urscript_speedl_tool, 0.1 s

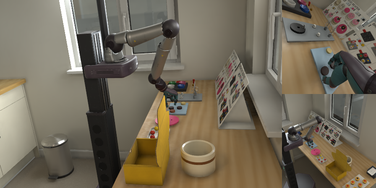R 133 676 1711, 0 100 0, 91 0 42, 27, tips 15 17 124, 15 76 125, 6 43 74, -10 40 66, -21 39 60. Base. Camera 719, -3 32 95, 100 10 0

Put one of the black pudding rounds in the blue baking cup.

speedl(in_tool([-0.001, 0.002, 0.012, 0.00, 0.00, 0.00]), a=5)
rq_move(182)
set_thumb([0.000, 0.000, 0.000])
set_index([0.000, 0.000, 0.000])
set_middle([0.000, 0.000, 0.000])
set_ring([0.000, 0.000, 0.000])
set_little([0.000, 0.000, 0.000])
set_base([0.000, 0.000, 0.00])
